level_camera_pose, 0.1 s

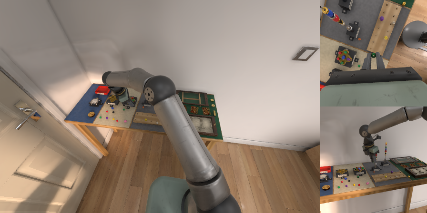R -185 594 539, 32 94 10, 30 0 -96, 14. Camera 742, 0 76 66, 100 0 0
R454648385532594510530500404014

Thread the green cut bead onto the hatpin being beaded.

R458639392536592517542500409010
